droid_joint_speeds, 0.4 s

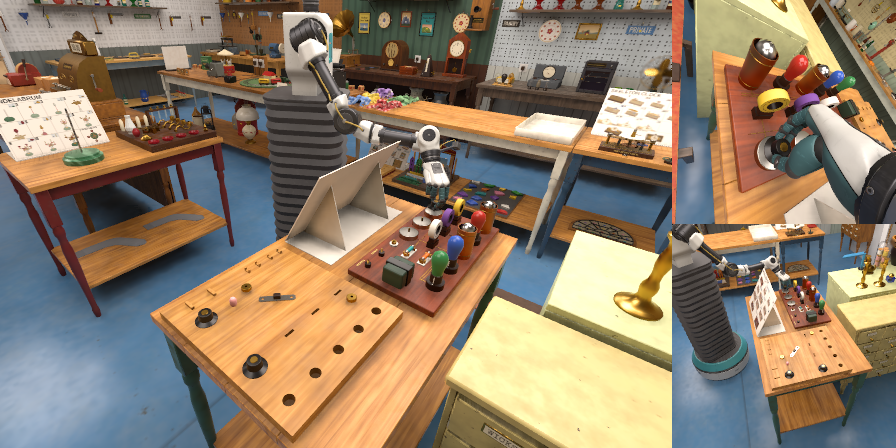R joints 28 16 57 -21 -70 69, 526 -467 52, 0 0 -100, 34 -94 0, 22, tips 15 26 124, 24 63 126, 6 65 125, -10 43 56, -22 42 51. Torso joints 445. Base. Camera 335 -1573 597, -12 85 -51, 99 15 1

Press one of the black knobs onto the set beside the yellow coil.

[0.01, -0.01, -0.08, -0.01, 0.06, 0.03, 0.92, 0.000, 0.000, 0.000, 0.000, 0.000, 0.000, 0.000, 0.000, 0.000, 0.000, 0.000, 0.000, 0.000, 0.000, 0.000, 0.000, 0.000, 0.000, 0.000]
